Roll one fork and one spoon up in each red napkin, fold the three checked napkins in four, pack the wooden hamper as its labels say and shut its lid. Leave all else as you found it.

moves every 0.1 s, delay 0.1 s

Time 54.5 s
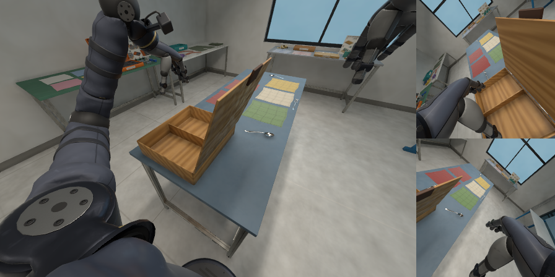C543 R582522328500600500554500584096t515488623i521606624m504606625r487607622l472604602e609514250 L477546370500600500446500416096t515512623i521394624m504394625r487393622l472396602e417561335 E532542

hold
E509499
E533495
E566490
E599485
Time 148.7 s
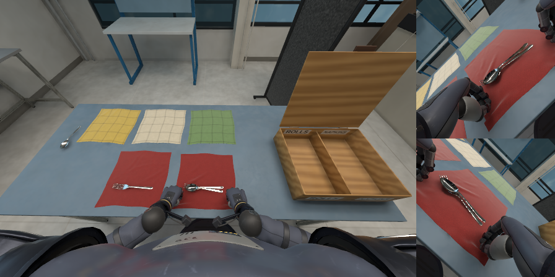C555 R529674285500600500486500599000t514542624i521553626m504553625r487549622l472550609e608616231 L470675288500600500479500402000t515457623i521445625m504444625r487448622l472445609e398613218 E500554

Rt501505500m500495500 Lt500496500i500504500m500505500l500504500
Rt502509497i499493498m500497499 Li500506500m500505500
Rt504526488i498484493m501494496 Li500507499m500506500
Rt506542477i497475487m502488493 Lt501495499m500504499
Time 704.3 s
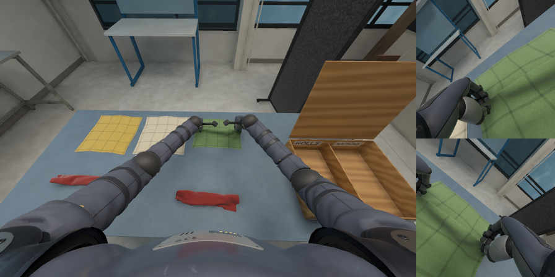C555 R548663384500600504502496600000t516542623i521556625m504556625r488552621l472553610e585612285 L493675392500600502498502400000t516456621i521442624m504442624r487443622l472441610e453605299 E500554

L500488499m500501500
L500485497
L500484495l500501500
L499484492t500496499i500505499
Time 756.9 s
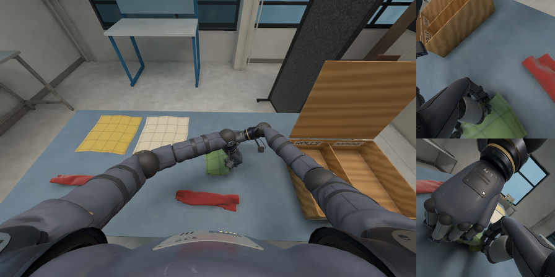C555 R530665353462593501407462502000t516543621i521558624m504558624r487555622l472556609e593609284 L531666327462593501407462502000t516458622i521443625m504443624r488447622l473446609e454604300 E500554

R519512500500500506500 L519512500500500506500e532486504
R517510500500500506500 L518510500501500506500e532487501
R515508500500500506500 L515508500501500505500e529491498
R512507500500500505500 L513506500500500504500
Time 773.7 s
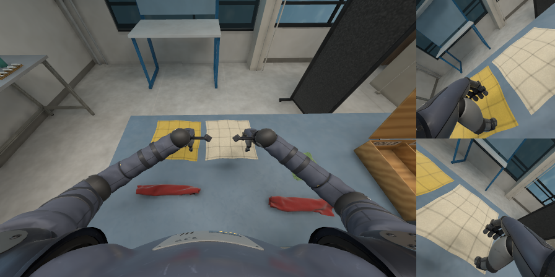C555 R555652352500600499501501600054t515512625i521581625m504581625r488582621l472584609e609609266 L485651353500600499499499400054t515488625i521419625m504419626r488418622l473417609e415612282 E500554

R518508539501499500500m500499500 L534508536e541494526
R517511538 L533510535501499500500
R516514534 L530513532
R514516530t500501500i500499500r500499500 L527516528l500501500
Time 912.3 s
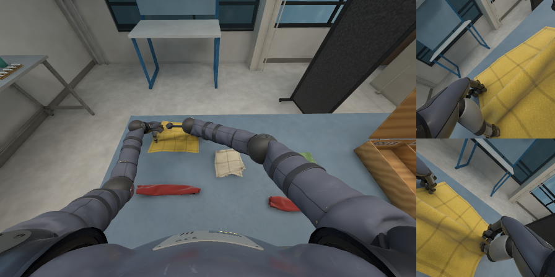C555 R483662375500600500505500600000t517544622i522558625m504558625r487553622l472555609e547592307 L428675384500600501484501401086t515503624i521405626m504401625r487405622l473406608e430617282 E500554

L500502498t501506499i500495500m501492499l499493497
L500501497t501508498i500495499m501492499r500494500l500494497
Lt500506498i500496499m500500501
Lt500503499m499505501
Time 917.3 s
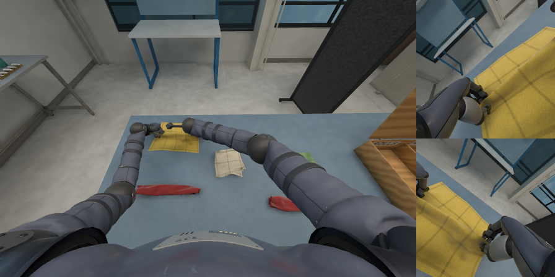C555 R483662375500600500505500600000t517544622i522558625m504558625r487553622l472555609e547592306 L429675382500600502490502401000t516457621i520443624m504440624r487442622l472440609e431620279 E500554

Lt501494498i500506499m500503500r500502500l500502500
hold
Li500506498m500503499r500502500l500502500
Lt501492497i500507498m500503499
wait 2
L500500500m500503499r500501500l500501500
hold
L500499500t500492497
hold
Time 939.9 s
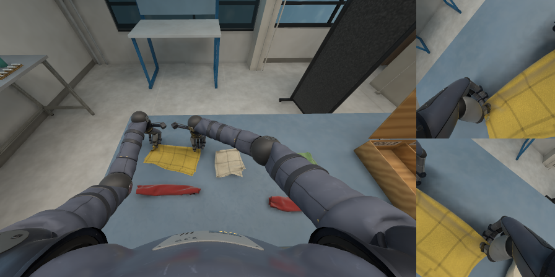C555 R486669353492587452508549587000t516543622i522558625m504557625r487553622l472555609e550593306 L430672362492587451486450414000t516456622i520442625m504443624r488446622l472445609e429614286 E500554

R502503511m500497499 L502503511500500500500
R501502507500500500500
L500500502
hold
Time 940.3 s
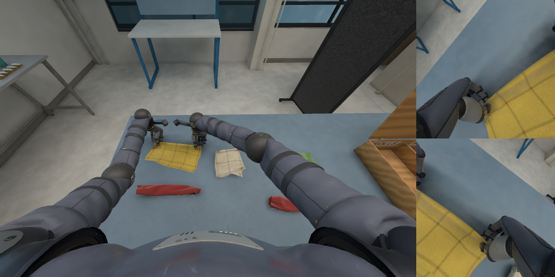C555 R487670358492587451509550586000t516543622i522558625m504557625r487553622l472555609e544591307 L431673366492586450486450415000t516456622i520442625m504443624r488446622l472445609e431611291 E500554

Rt500509497
hold
hold
Ri499492497m500496498
Rr500499500
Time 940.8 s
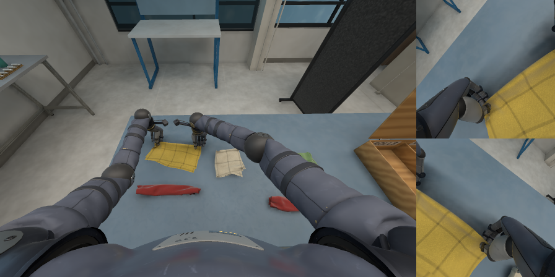C555 R487671358492587451509550586000t516544622i521558625m504557625r487553622l472555609e544591307 L431673366492587451486450415000t516456622i520442625m504443624r488446622l472445609e431611291 E500554

R501500499
hold
hold
hold
R500500502500501498500t500507497i499492498m500497499r500501500 L501500503500499500500t501494498i500507498m500502500l500499500
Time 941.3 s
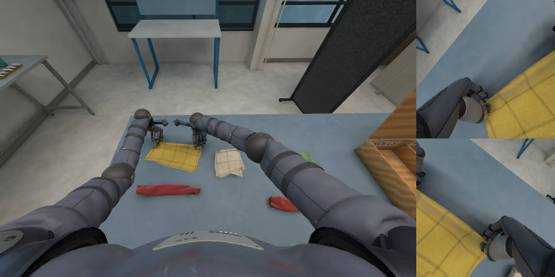C555 R487671358492587451509550586000t516544622i521558625m504557625r487552622l472555609e545591307 L431673366492587451486450415000t516456622i520442625m504443624r488446622l472445609e431611291 E500554

R500499503500502497500t500500499i500497499m500500499r500505500l500504500 L501499506500498500500t500501500i500503499m500499500r500496500l500496500e497493507
R500498505502502498500t499486502i500507500m500509501r500511500l500509500 L501497509501498500500t499515502i501493500m500491501r500488500l500490500e495492507
R501496506506501499500t499489502i500504500m500504501r500508500 L501496510503499500500t499512502i500496500m500495500r500492500l500493500e496494505
R501492505508500499500t499483502i500512501m500511501r501509499l499513500 L503494513505500499500t499518502i500488501m500489501r500491500l500489500e499496504
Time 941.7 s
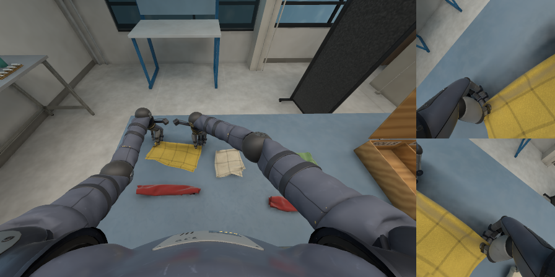C555 R488670359493587451512549586000t516542622i521557625m504558624r487555622l472557609e542590307 L431673368492587451487450414000t516457622i521442625m504442624r488444622l472442609e430608293 E500554

R501488503510500498500t500494501i500504500m500503500r500505500l500506500 L503491515506500499500t500506501i500496500m500497500r500496500l500495500
R501484500510500498500t500489500i500510500m500510500r500511500l501510500 L503487517508500499500t500511500i500490500m500490500r500489500l500489500
R500481497510500499500t500498500i500502500m500502500r500504500l501502500 L503483516510500499500t500502500i500498500m500498500r500496500l500497500
R499479494510500499500t500491500i500509500m500509500r500510500l500509500 L501478510512500498500t500509500i500491500m500491500r500490500l500490500
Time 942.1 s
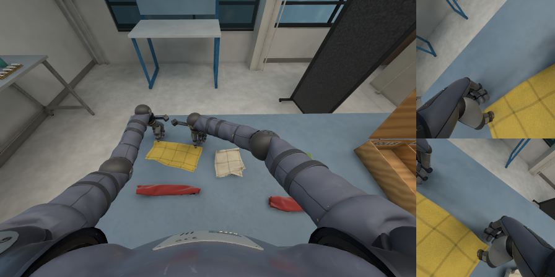C555 R488666361495593464513536592028t515526625i521568625m504568626r487568622l472571610e549589308 L432669375494591459487458410028t515475624i521431625m504431625r487431622l472430609e430607295 E500554

R498478492510500499500t500492500i500508500m500508500r500509500l500509500 L500474502514500498500t500503500i500497500m500497500r500497500l500497500e495518478
R498476491510500499500 L499471493514500498500t500507500i500493500m500493500r500494500l500493500e497522472
R499478491510500499500t500496500 L499473488513500498500i500496500e497521472
R500486495506500499500 L499483492508500499500
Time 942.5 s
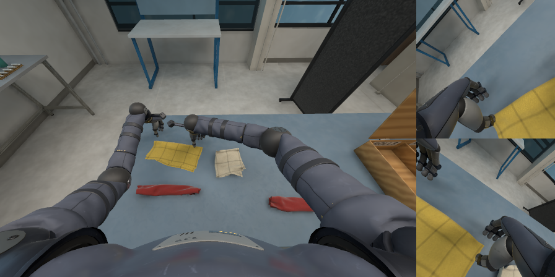C555 R487657359497598479514521597047t515517625i521578625m504578626r487579622l472581610e557588310 L433659378496597477486477404042t515481624i521424625m504424625r487424622l472422610e428613287 E500554

L500494497
Lr500499500
hold
R500500499
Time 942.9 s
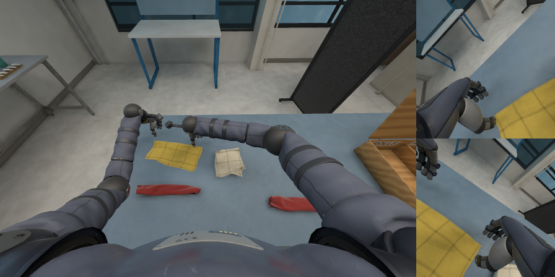C555 R487653358498599485514515598049t515515625i521579625m504579626r487579622l473582610e559587311 L433654376497599484486484402049t515485624i521421625m504421625r487421622l472419610e427616282 E500554

hold
hold
L501500499
hold
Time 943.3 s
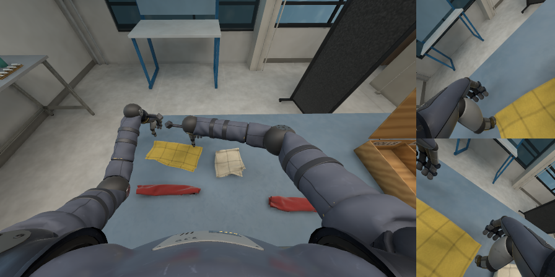C555 R487653358498599484514516598049t515515625i521579625m504579626r487579622l473582610e559587311 L433654376497599484486484402049t515485624i521421625m504421625r487421622l472419610e427616283 E500554

hold
hold
R499499498501497500500 L500500499501504499500
R498498495502493500500 L500500498502508499500
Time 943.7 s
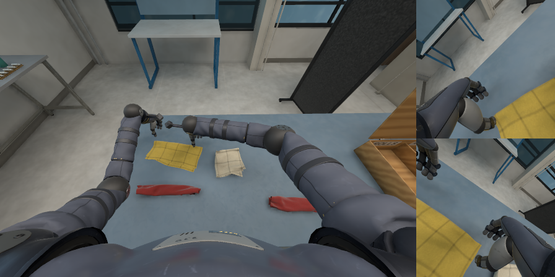C555 R487653358498599484514516598049t515515625i521579625m504579626r487579622l473582610e559587311 L433654376497599484486484402049t515485624i521421625m504421625r487421622l472419610e427616282 E500554

R498498494502491501500 L500500498502510499500
R498498493502491501500 L501500498502511499500
R498498493502490501500e508496502 L501500498502513499500
R497498493502488500500 L502501497502514499500
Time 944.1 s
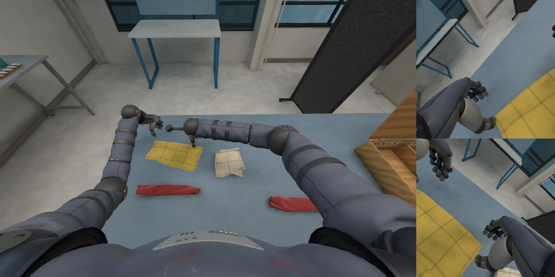C555 R486652356499599487502513599049t515515625i521579625m504579626r487579622l473582610e562587311 L433654375497599487472487405049t515485624i521421625m504421625r487421622l472419610e425616281 E500554

R496498492503487500500 L502501497503515498500
R496499491503487501500 L502501497503516498500
R497499491503487501500 L503501497503516498500
R496499490503486501500 L504501497503517498500
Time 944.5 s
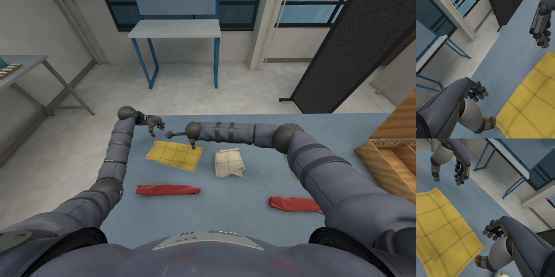C555 R485652353501600491486509599049t515515625i521579625m504579626r487579622l473582610e566585311 L434655374497600491454491412049t515485624i521421625m504421625r487421622l472419610e422616280 E500554

R495499490503485501500 L504502496503518498500
R495499490503485501500 L505502496503518498500
R495500490503484501500 L505502495503519498500
R495500490503484501500e508495501 L506502495503519498500
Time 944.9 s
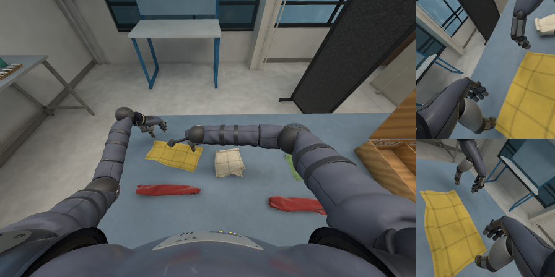C555 R483651348501600496463504593049t515515625i521579625m504579626r487579622l473582610e570585311 L436656373498600497430496428049t515485624i521421625m504421625r487421622l472419610e419614281 E500554

R495500490502484501500e507493502 L507503495502519499500
R494500490501484501500 L509503495500519499500
R495501491501484501500 L511504494499520499500
R494502491500484500500 L514504494500520500500
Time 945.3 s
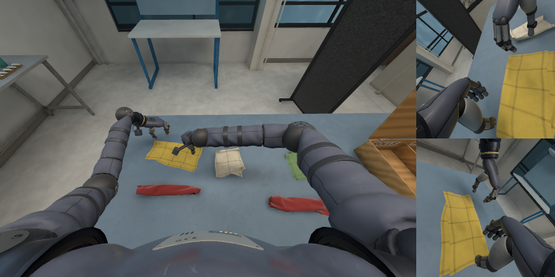C555 R480651344500600500442500581049t515515625i521579625m504579626r487579622l473582610e572583311 L439657371499600500413500451049t515485624i521421625m504421625r487421622l472419610e419612284 E500554

R494503491500484500500 L516505493500519500500
R493502491500484500500 L517506493500519500500
R494503492500485500500 L517507493500518500500
R493504493500485500500e496491504 L517507494500518500500
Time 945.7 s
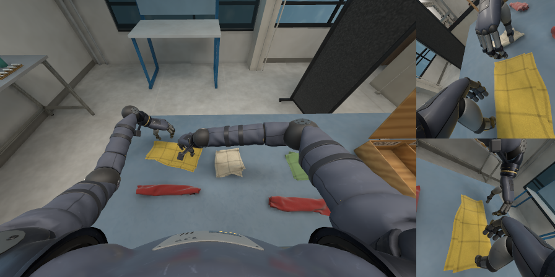C555 R478653341500600500424500565049t515515625i521579625m504579626r487579622l473582610e573581312 L445659368500600500402500479049t515485624i521421625m504421625r487421622l472419610e421610288 E500554

R494505493500486500500e494490505 L516509494500517500500
R493504493500487501500 L514510495500516500500
R494505493500487501500 L513511496499515500500
R494505493500488500500 L511510498499515500500
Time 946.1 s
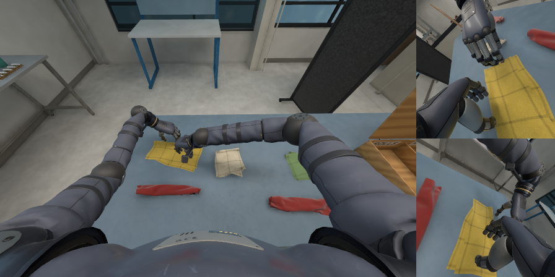C555 R475654338500600501413500549049t515515625i521579625m504579626r487579622l473582610e570577314 L451662365500600501400500501049t515485624i521421625m504421625r487421622l472419610e424608292 E500554

R495505494499489500500 L509512499500512500500
R495505494499490500500 L508514499500509500500
R495504495500491500500 L506520500500505500500
R496503496500492500500 L505523500
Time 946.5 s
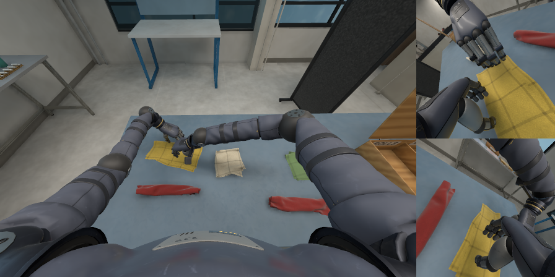C555 R473656335500600500406500533049t515515625i521579625m504579626r487579622l473582610e567575315 L456667364500600500402500521049t515485624i521421625m504421625r487421622l472419610e430604298 E500554

R498502498500495500500 L502516499
L501505500
hold
L500501500500500500500
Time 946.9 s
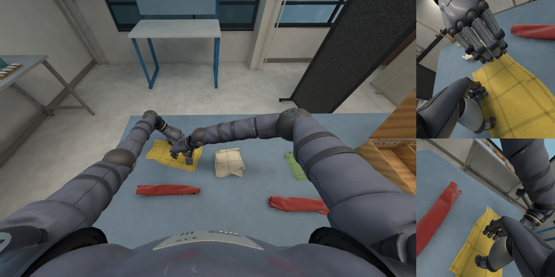C555 R471658334500600500403500524049t515515625i521579625m504579626r487579622l473582610e565574315 L457674364500600500403500524049t515485624i521421625m504421625r487421622l472419610e433602300 E500554

hold
R500500500
hold
Lt500497500i500501500r500506500l500505500
Lt501490499i500505500m500502500l500506500
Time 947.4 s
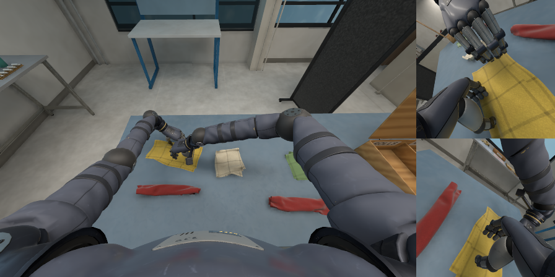C555 R471658334500600500403500524049t515515625i521579625m504579626r487579622l473582610e565574315 L457674365500600500403500524049t515485624i521421625m504421625r487421622l472419610e433601301 E500554

Lt501483497i500509499m500504499
Lt501483497i500510499m500506499r500503500l500503500
Lt501487497i500509498m500506499r500504500l500504500
Lt500495499i500505499m500505500r500505500l500505500
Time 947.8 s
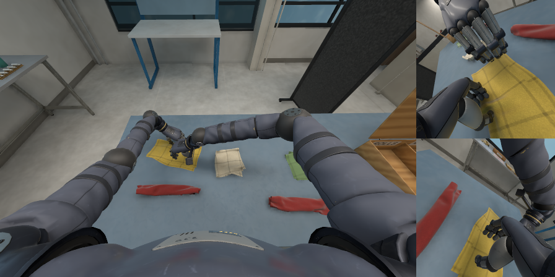C555 R471658334500600500403500524049t515515625i521579625m504579626r487579622l473582610e565574315 L457674365500600500403500524028t516470622i521429625m504425624r487427622l472425610e433601301 E500554

Li500503500m500504500r500505500l500505500
L500500500t499503502i500500501r500504500l500504500
Lt500499500i500503500m500503500r500503500l501504500
Lt500498500r500503500
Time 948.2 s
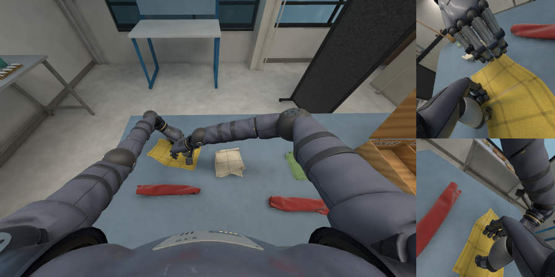C555 R471658334500600500403500524049t515515625i521579625m504579626r487579622l473582610e565574315 L457675365500600500403500524018t516465622i521434624m504431624r487433622l472431610e433601301 E500554

Lt501492498i500505499m500504500r500503500l500503500
Lt501492498i500505499m500504500
Lt501492498i500505499m500504500r500502500l500502500
Lt500494498i500505499m500504499r500503500l500503500
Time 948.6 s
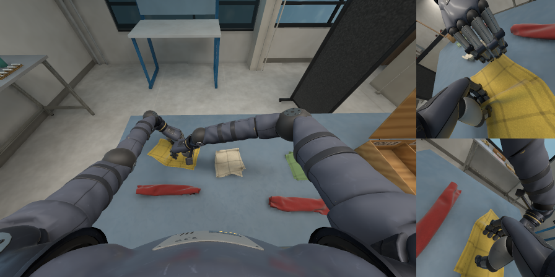C555 R471658334500600500403500524049t515515625i521579625m504579626r487579622l473582610e565574315 L457675365500600500403500524008t516460621i521439623m504435624r487436622l472435610e433601301 E500554

hold
Lt500496499i500504499m500503500r500503500l500503500
hold
Lt500495499i499505499r500502500
Lm500503499l500501500
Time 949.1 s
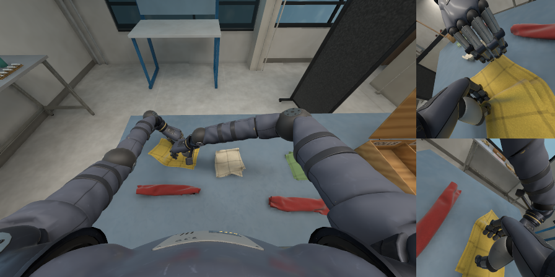C555 R471658334500600500403500524049t515515625i521579625m504579626r487579622l473582610e565574315 L457675365500600500403500524002t517456620i521441623m504439624r487440622l472439610e433601301 E500554

Lt500494498i500506499r500502500l500502500
Li500507498m500503499
Lt500494498m500503499r500502500l500502500
Lt500493498
hold
Li500507498m500503499
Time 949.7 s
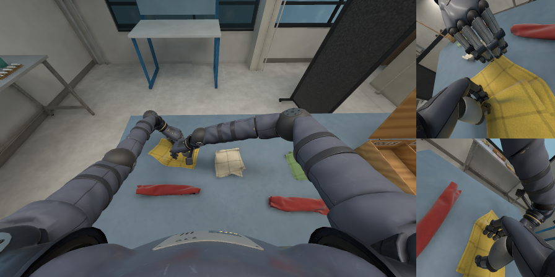C555 R471658334500600500403500524049t515515625i521579625m504579626r487579622l473582610e565574315 L457675365500600500403500524000t517456621i521441624m504440624r487443622l472441610e433601301 E500554

Lt500493497i500508498r500501500l500501500
hold
Lt500492497m500503499
Lm500503499
hold
L500500500m500504499r500501500l500501500
hold
L499499500i499508497
hold
L500499500
hold
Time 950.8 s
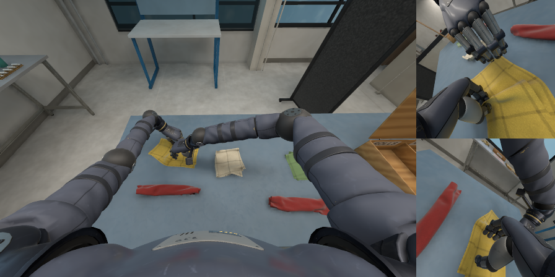C555 R471658334500600500403500524049t515515625i521579625m504579626r487579622l473582610e565574315 L457674365500600500403500524000t517456621i521441625m504443624r488445622l472443610e433602300 E500554

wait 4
L500500501
hold
hold
Lt500492497
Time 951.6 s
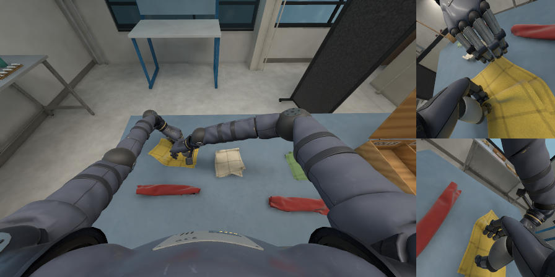C555 R471658334500600500403500524049t515515625i521579625m504579626r487579622l473582610e565574315 L457674365500600500403500524000t517456621i520441625m504443624r488445622l472443610e433601301 E500554

hold
L500499500
L500496500
L500493499
L500490499
L500488499
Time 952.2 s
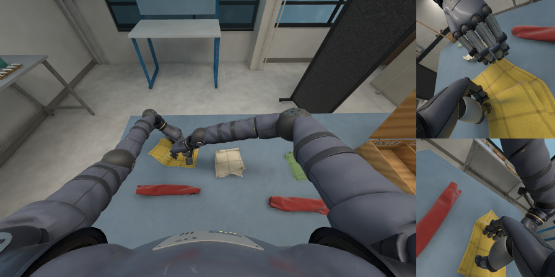C555 R471658334500600500403500524049t515515625i521579625m504579626r487579622l473582610e565574315 L457672365500600500403500524000t517456621i520441625m504443624r488445622l472443610e432602300 E500554

L500487500
L500487500e500503497
L500488500
L501489500
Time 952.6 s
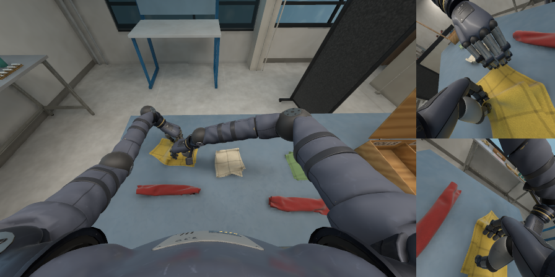C555 R471658334500600500403500524049t515515625i521579625m504579626r487579622l473582610e565574315 L457667365500600500403500524000t517456621i520441625m504443624r488445622l472443610e431603298 E500554

L500490500
L500493500
L500497500
hold
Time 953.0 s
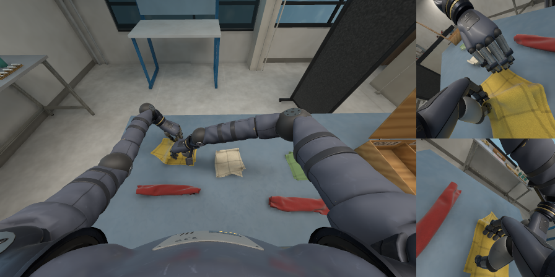C555 R471658334500600500403500524049t515515625i521579625m504579626r487579622l473582610e565574315 L457663365500600500403500524000t517456621i520441625m504443624r488445622l472443610e430604298 E500554

hold
R495500501t500501500i500499500m500499500r500499500l500499500
R489500503t500502500r500497500l500498500
R485500505500501500500t500506499i500497499m500498499l500497500
R483500506t500503500i500497500m500497500r500497500l500499500
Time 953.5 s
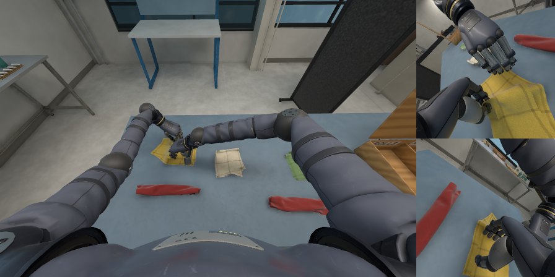C555 R470658334500600500403500524048t515515625i521578625m504578626r487579622l473581610e563575315 L457663365500600500403500524000t517456621i520441625m504443624r488445622l472443610e430604298 E500554

R482500506500501500500t500503500m500498500l500498500
R482500506501501501500t500501500i500498500m500497500r500498500
R481501507501502501500t500503500m500499500l500498500
R480502507t500499500i500499500e482512494
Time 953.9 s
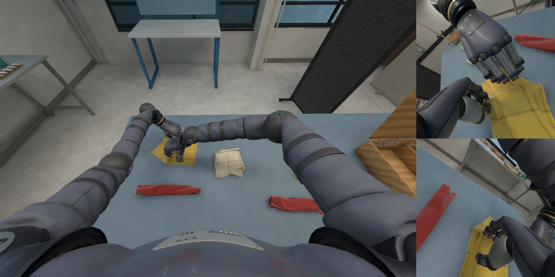C555 R462658337500600500403500526040t515520624i521575625m504575625r488575622l472578610e556576315 L457663365500600500403500524000t517456621i520441625m504443624r488445622l472443610e430604298 E500554

R480503507500501500500t500499500m500499500e482518491
R481506507e481519489
R484510506e481520488
R488515504e483521486
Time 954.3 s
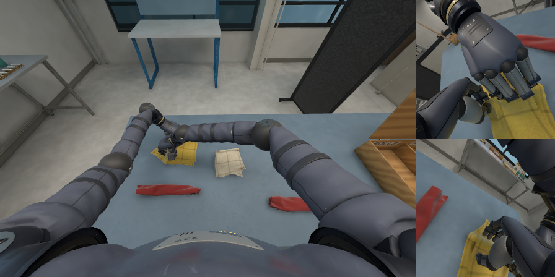C555 R453659340499600500404499527040t515520624i521574625m504574625r488575622l472577610e547583311 L457663365500600500403500524000t517456621i520441625m504443624r488445622l472443610e430604298 E500554

R493517503e488520486
R498518501e493519487
R500518500e495518488
R501517500e494516488
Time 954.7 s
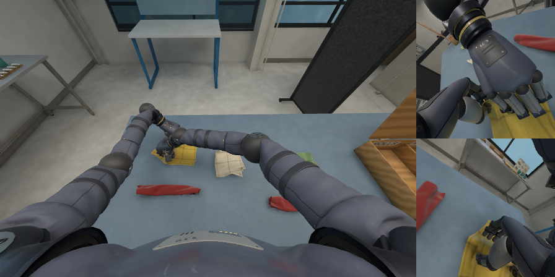C555 R450666342499600500404500527039t515519624i521574625m504574625r488575622l472577610e542591306 L457663365500600500403500524000t517456621i520441625m504443624r488445622l472443610e430604298 E500554

R500516500e493511490
R500514499e494508493
R500508500
hold
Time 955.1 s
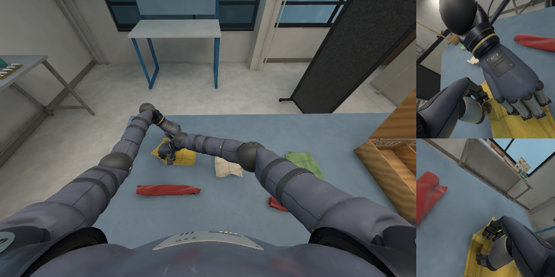C555 R450673342499600500404499527039t515519624i521574625m504574625r488575622l472577610e539597301 L457663365500600500403500524000t517456621i520441625m504443624r488445622l472443610e430604298 E500554

hold
hold
Rt500502500i500499500m500499500r500494500l500493500
Rt501509499i500496500m500498500
Rt501515497i500492499m500496499
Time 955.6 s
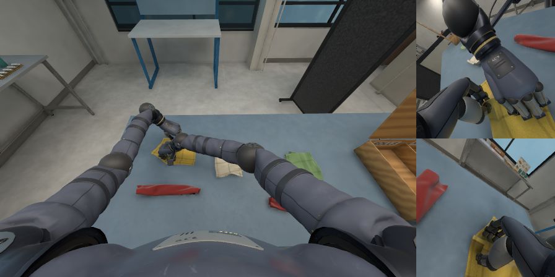C555 R450674342499600500404499527039t515520624i521574625m504574625r488574622l472577610e538597301 L457663365500600500403500524000t517456621i520441625m504443624r488445622l472443610e430604298 E500554

R500500500t501517496i500491498m500495499r500497500l500497500
Rt501512497i500492498m500494499r500496500l500497500
R500500499500500501500t500507498i500495499m500495499r500496500l500496500
Rt500504500i500496500m500496500r500496500
